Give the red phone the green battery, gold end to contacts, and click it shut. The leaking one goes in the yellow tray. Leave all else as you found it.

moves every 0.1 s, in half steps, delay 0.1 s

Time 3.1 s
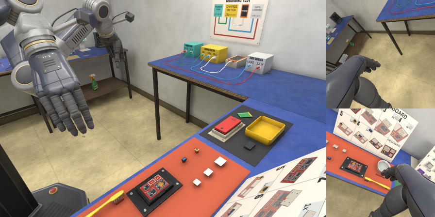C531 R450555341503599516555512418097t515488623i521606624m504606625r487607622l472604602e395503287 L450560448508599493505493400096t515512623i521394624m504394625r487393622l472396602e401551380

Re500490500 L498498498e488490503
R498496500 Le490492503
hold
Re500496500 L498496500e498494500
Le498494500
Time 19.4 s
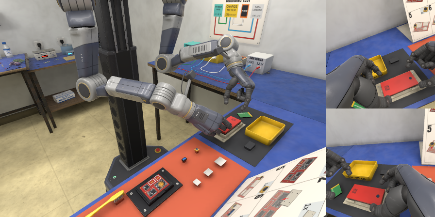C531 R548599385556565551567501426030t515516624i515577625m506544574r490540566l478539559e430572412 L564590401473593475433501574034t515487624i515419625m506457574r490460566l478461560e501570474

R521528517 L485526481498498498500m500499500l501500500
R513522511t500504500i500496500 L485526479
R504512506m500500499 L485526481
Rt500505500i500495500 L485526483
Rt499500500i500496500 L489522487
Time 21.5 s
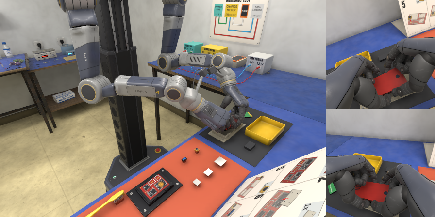C531 R553602389547577543567500426024t516521624i515575625m506545563r490541556l478541551e435571405 L558604393474593474432502574028t515483625i515425626m506456574r490460566l479461560e503571483

Lt501482497i502517496m500500498r500499498l500500499
Lt503465490i504533489m500500497r500500497l500500497
Lt505455483i507543481m500500497r500500497
Li507542481m500500497r500500497l501500497
Lt505455482i508544480m500500497r500500497
Lm500500497r500500497l501499498
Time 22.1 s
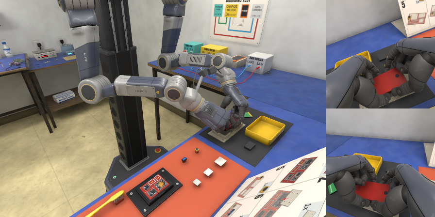C531 R553602389547577543567500426024t516522624i515575625m506545563r490543556l478542551e435571405 L558604393473593474433501574024t515481624i514427625m506456570r490460562l479461556e503571483

Lm500500497r500500497l500500498
hold
R498496500 L500500500m500500497r500499497l500500498
R500494500 L500504500
R500492502 L498506500m500500497r499499498l500499498
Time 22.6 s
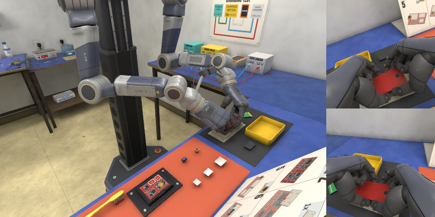C531 R553602389547577543567500426024t515522624i515576625m506545563r490543556l478542551e435571405 L558604393473593474432502574024t515480624i515427625m506456566r491460558l479460553e503571483

R500490502 L498508500
R500488502 L498510500
R500486502t506540483 L496512500500500500500m500499499r500498499l500499499
R498492500
R500494500 L498508500
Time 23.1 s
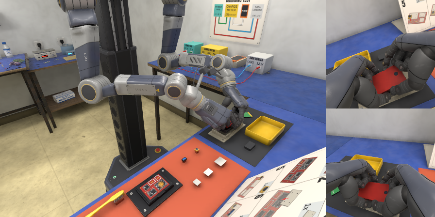C531 R553600390547577543567500426024t515522624i515576625m506545563r490543556l478542551e435571405 L558605393474593473432502574024t516480624i515426625m506455563r490458556l478459551e504571484

L498508500
R500496500 L498510500
hold
R500496502 L498512500
Lt503457482i508546479
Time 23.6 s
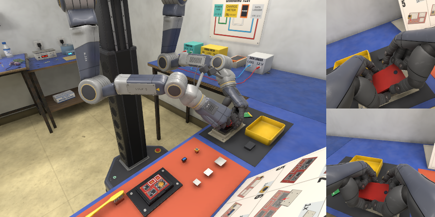C531 R553599390547577543567500426024t515522624i515576625m506545563r490543556l478542551e435571404 L558605393474593473432502574024t516480624i515426625m506455563r490457556l478458551e504571484

L498512498
R500496500 L498514498
hold
hold
hold
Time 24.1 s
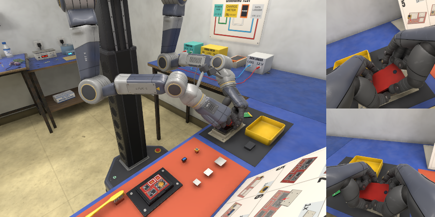C531 R553599390547578543567501426024t515522624i515576625m506545562r490543556l478542551e436571404 L558605393473593474432502574024t516479624i514425625m506455563r490457556l478458551e504571484

hold
hold
R500498498
hold
Lt502458483
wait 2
R487498489504500494500t501520495i503477495 L498506500500500498500t501464487i507540485e505500510
R474498473509500489500t499500500i500499500 L498498502502500496500t499472492i505533490m500500499r500499499e505500510
R460494462509500489500t500501500 L500496504t498481495i504525494e504500508
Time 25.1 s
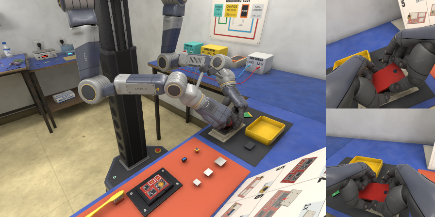C531 R553599388548576544567500426024t515522624i515576625m506545562r490543556l478542551e435571405 L558605393474593474432502574024t515479624i514425625m506455563r490457556l478458551e503571483

R450492459507500490500i500499500 Lt499485497i504520496e504500506
R447492455506500492500t501507500i501496500m500499512r500497510l501498508 L500500504t499487498i503515498
R453490453506500494500t501512499i501492500m500499510r500497508l501498506 L500502502t499491499i501511499
R477486445504500496500t501515497i501487498m500500503r500500503l500499502 L500502502t500496499i500503499
R503482442504500496500t501513497i501486498m500500497r500500497l500500498 Lt500500499i499499500
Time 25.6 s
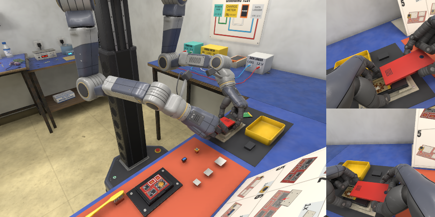C531 R541596376554569549567500426025t515522625i515578626m506543571r490540563l479540557e430572413 L558605393475593474432502574027t514482624i515426626m506455562r490457555l478458551e504572485

R519482447504500496500r500500497 Lt500501500i499498500
R522484457m500500497r500500497l501501498 Lt500502500i500497500
R515488475i501487498m500500497l501501498 Lt500502500i500498499
R507494490m500500497r500501497l500501498e501496478
Rm500500497l500500498 L494498506t500502500i500501500m500501502r500501502l500501501
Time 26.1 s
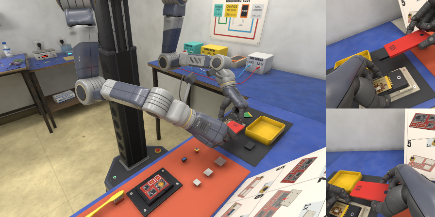C531 R544592364556566550567500426024t515522624i515578625m506544567r490541559l479540554e433570401 L558605393475593474432502574031t514485624i515423625m506455562r490457555l478458551e504572485

R498498500500500498500 L492498506t501500500m500502507r500501504l500501503
Ri502487498m500501498r499501498l500501498 L502500500t501499500m500502507r500501503
L508500492t501504500i501495500m500500506r500502506l501501506
L502498496t500504500m500499505l501501504e472494461
L494494504t500503500i500496500r500500504l500500503
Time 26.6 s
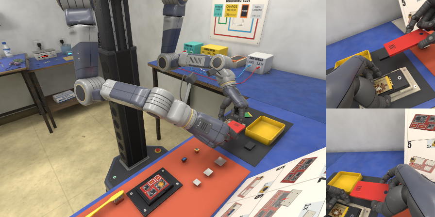C531 R545592363556565550567500426025t515522624i515578625m506544563r490542556l478541551e433570399 L559605393475593474432502574032t515486624i515422625m506457569r490459560l478460555e502571482

L497480510504500496500m500500503r500500502l500500502
L505468514508500492500r500500502
L502470508515500485500
L498478500521500481500r500500502l500500501
L498482496523500479500
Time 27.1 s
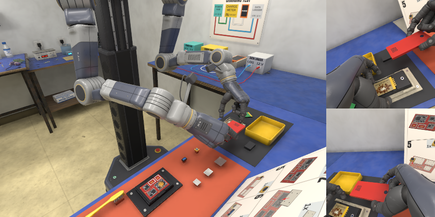C531 R545592363556565550567500426025t515522624i515578625m506544563r490542556l478542551e433570400 L559600395481596480433502574037t515489624i515418625m506457574r490459565l478460559e500571479

L498486498523500477500
L498488500519500481500l501501500
L498490500515502485500
hold
L498498500502500498500
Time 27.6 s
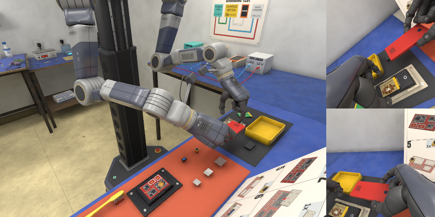C531 R544592363556565550567500426025t515522624i515578625m506544563r490542556l478542551e433570400 L560596394499600499433500574037t515489624i515418625m506457574r490459566l479461559e495569471

hold
L498500502
hold
hold
hold
